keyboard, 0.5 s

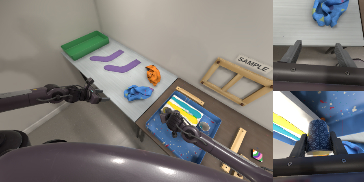R 201 673 292, 9 80 59, -96 22 -15, 48. L -209 595 380, 49 75 45, 68 0 -74, 72. Base. Camera 766, 0 82 57, 100 0 0

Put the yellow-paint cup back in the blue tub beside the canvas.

R> a11 f40 s25 i8 e24 j11 x4
